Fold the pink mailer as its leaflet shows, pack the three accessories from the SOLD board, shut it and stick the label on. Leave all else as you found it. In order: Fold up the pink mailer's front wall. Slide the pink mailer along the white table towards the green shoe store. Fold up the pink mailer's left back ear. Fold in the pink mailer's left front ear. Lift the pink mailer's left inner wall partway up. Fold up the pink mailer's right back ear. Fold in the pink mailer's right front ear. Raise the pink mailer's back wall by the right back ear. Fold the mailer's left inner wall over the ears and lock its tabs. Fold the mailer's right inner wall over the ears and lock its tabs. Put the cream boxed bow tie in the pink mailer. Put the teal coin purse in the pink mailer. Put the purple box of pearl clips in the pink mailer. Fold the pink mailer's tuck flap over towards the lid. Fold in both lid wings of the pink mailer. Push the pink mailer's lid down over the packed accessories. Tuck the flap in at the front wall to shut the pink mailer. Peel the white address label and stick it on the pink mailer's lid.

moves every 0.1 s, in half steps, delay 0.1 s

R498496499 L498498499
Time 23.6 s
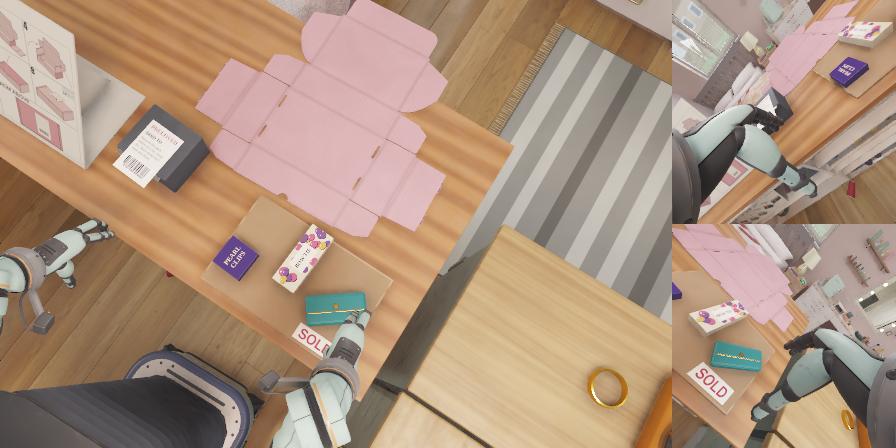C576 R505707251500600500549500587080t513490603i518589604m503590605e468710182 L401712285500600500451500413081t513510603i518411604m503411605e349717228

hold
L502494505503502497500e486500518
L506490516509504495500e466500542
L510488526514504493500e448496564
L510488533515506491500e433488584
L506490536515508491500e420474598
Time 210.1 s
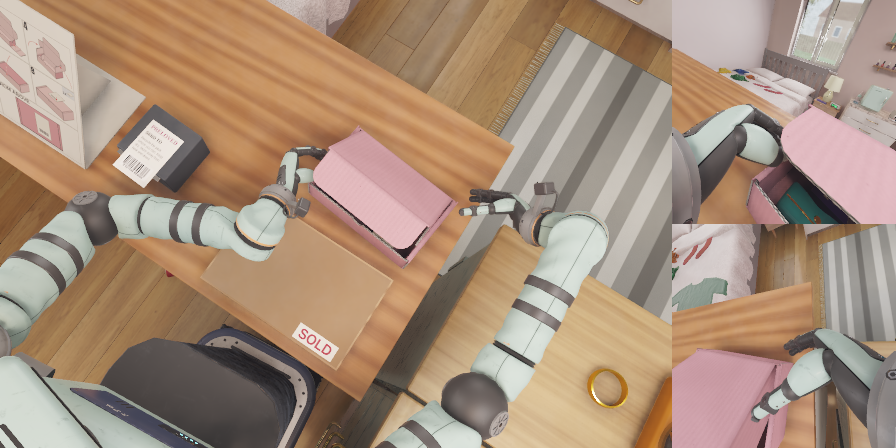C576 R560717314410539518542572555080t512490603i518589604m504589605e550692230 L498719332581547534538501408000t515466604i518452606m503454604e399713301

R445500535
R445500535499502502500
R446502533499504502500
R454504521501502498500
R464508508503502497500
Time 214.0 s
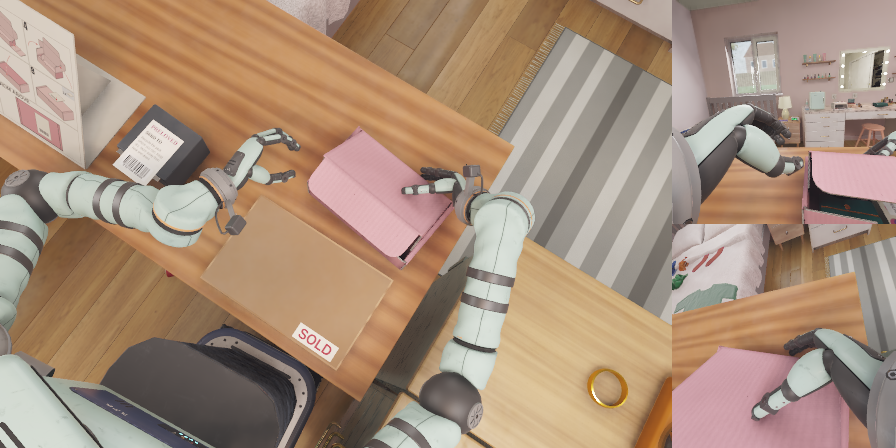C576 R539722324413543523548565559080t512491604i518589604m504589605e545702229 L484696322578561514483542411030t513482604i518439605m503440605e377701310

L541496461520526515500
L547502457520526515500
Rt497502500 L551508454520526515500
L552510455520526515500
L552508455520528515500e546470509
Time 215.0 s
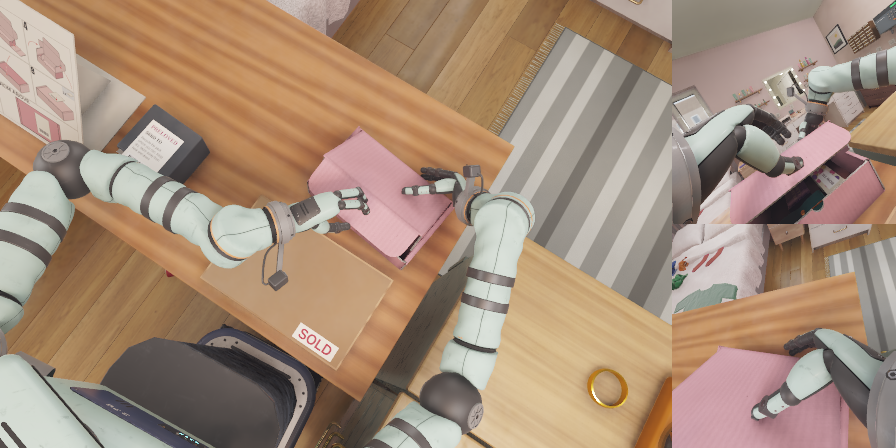C576 R539722324413543523548565559080t513490603i518589604m504589605e545703229 L510701299564577507435558450030t513482604i518439605m503440605e399688314

L513500486505508504500
Rt497502500 L502498495
L499496497500502500500
Rt497503500
Rt497504500
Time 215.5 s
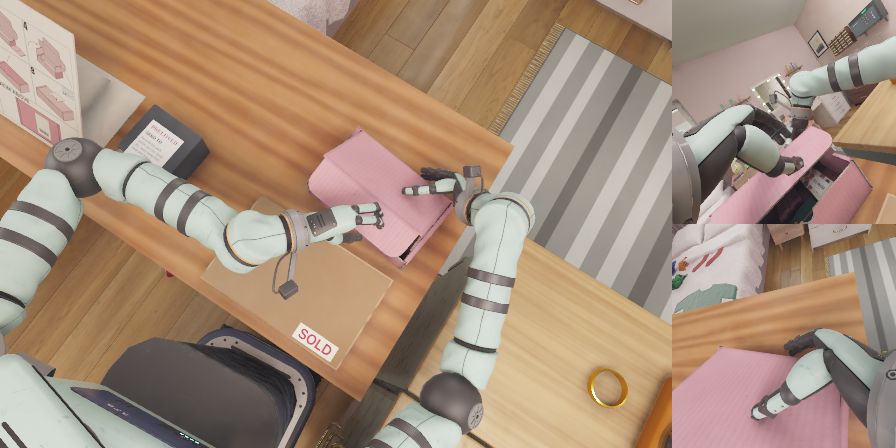C576 R539722324413543523548565559080t513490603i518589604m504589605e545703229 L514701296561579506430557458030t513482604i518439605m503440605e403686314

hold
hold
L497498501
hold
hold
L498496499
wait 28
R493498495503502497500 L495512496
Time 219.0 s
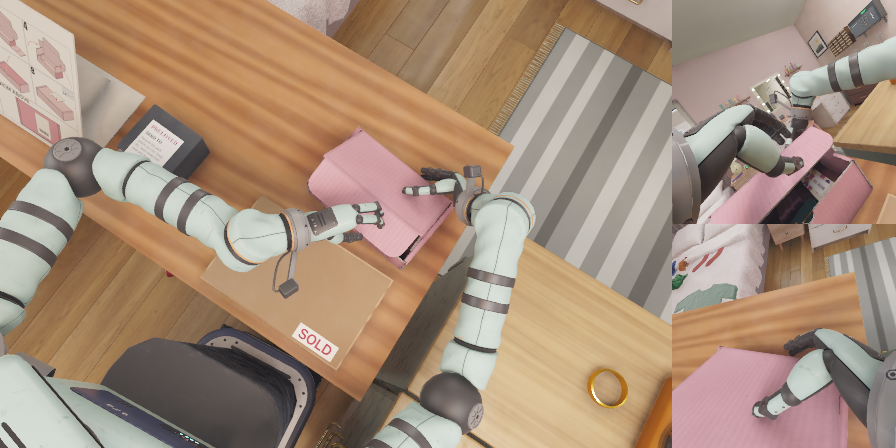C576 R539722324413543523548565559080t513492603i518589604m504589605e545703229 L515701296561579506429557458030t513482604i518439605m503440605e403685314

R491500492504502495500 L492528492500502500500
R491500492504502495500 L491532490
R490498493503502497500 L491532490500502500500e493520495
R492498494 L493532495e495516496
L499532502
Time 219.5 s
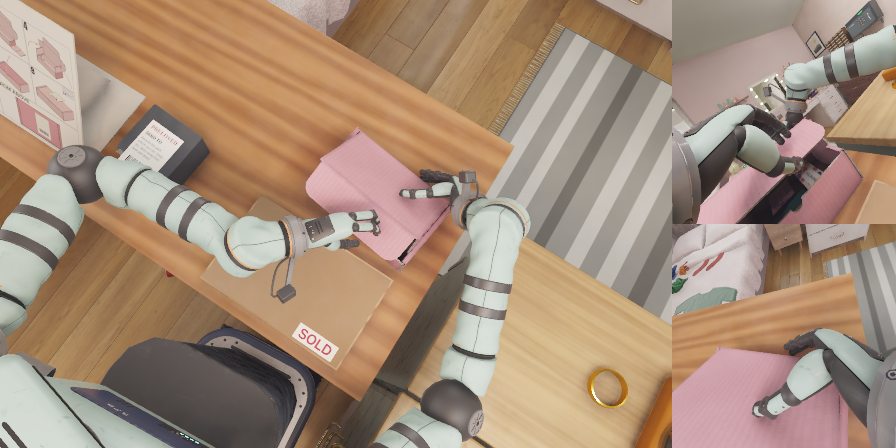C576 R538722323414545526550563560080t513493603i518589604m504589605e546705226 L513709294561579505429557459030t513482604i518439605m503440605e402691313

L507528510
L512524518m500499501
L516522522
Rt500500499 L517520521
Rt502497501 L511512514m500496502
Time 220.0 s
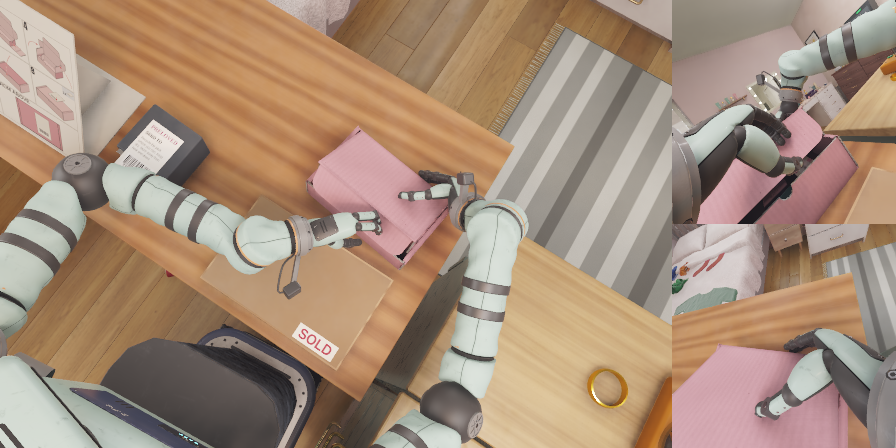C576 R538722323415545526551562560080t510494603i518589604m505594604e546705226 L516717298561579505429558460028t513482604i518439605m504442604e403695311

R496500498500500500500t502496501m497493502 Lm499494502
Rt502496500m497491502 Lm499492502
Rm497489503
Rt501499500m496488503 Lm498491502
Rm496487503 L502502505m498491502
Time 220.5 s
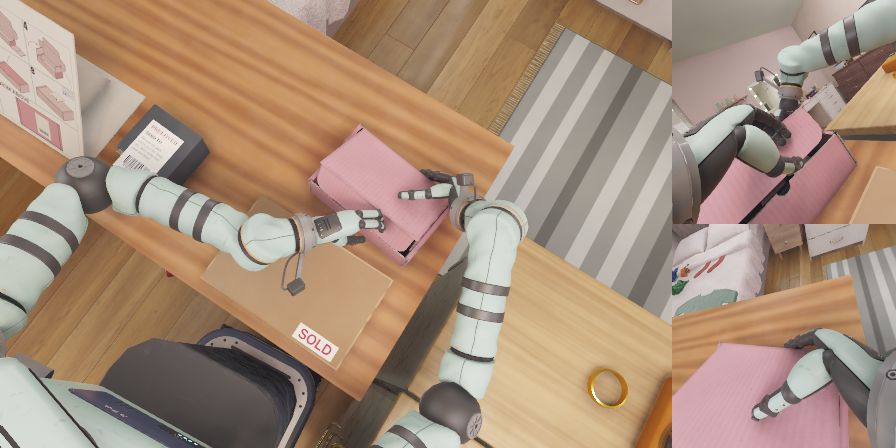C576 R538722323415545527551561560080t512490603i518590604m506596604e545705226 L517718298561579506429558460028t513482604i518439605m505442604e403695310

R495498498i499498501m496486503 Lm498491502
Rm495485503 Lm497491502
Rm495484503
Rm495482503 L504504506m497491502
Rm495481503 L504510511m497491502
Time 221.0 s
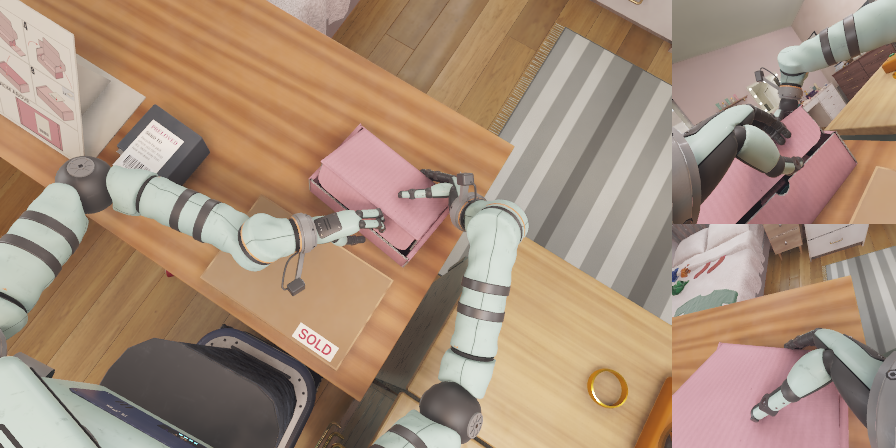C576 R538722323415545527552561561080t513489603i518590604m506595604e545705226 L517718298562579506429558460029t513482604i518439605m504440605e403695310

R493500495500500500500i500498501m495480503 L505514513
R493502495504500495500m495479503 L505520513m497491502
R492504494508500492500m495478503 L503522508m497491502
R491506492510500491500m495478502 L501518503m497491502
R487506490511500490500t496503501i500501500m496479501e490526483 L498514499
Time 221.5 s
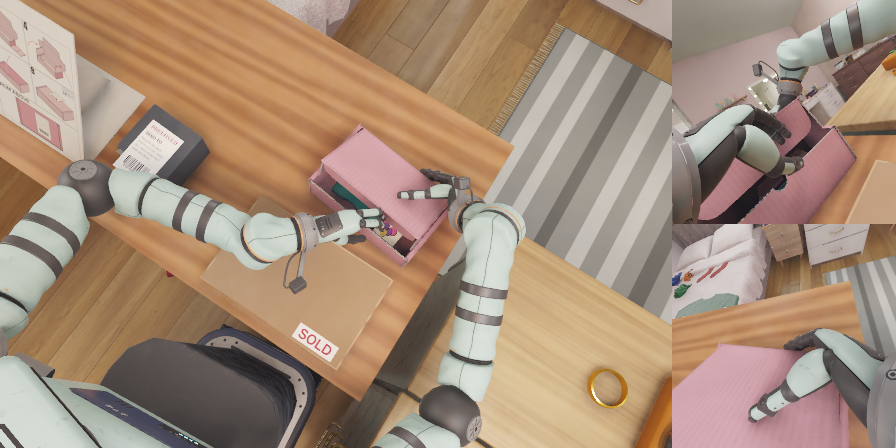C576 R538723323417548529554554564080t517487603i518588605m504593605e545708223 L517721299562579506429558460030t513482604i518439605m503438606e402698309

R487508490511500490500t494503501m496479501 L498516499
R489510491512500488500t493504501m497478501 L497516501
R489510491512500488500t491504501 L497514501m498494500e503498499
R489510491511500490500t490505501m498478501 L499512502e502496501
Rt488505501 L501506503e504494502
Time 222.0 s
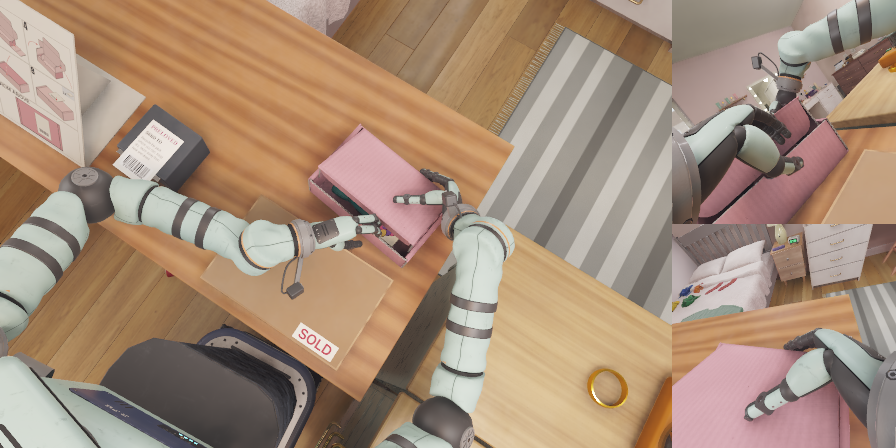C576 R537724322422552535559540570080t519487603i518588605m502591605e543713219 L516726298562578506430559460030t513482604i518439605m503439606e401702308

R490506493t486505501m499478500 Lm498492500e505492502
Rt485506500m499477500
Ri500501499m500477500
Rt484506500 Lm498491500
Rt483507500i500502499
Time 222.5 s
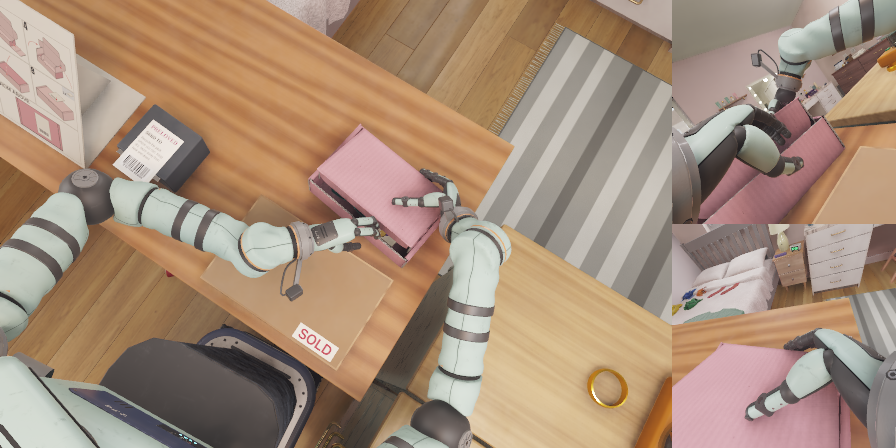C576 R537724322423552536559539571080t518487602i518588605m502591605e543713218 L516726297562578506430559460030t513482604i518439605m503440606e401702307

Rt482508500m500476500
R492506494502500496500
Rt482509501i500503499 Lm498489500
hold
Rt481510500i500503499m501476500
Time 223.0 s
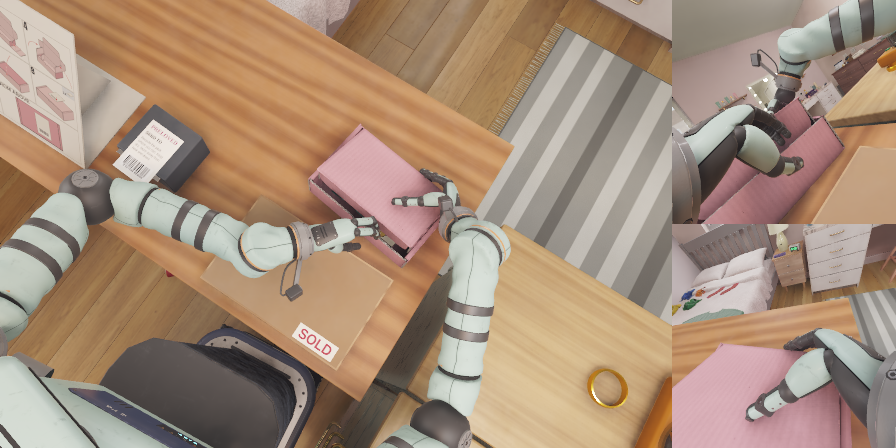C576 R537724322423552536559539570080t518487603i518589604m502591605e543713218 L516727297562578506430559460029t513482604i518439605m503442604e401702307

Rt479510500i500501500m501475500 Lm499487501
R494508493504500495500t479511500i500499501 L500494504
R497510497511500490500t478511500 L487486494m499486501
R499514497517500481500t476513500 L474474489
R497514497522500479500 L466460498m498487501
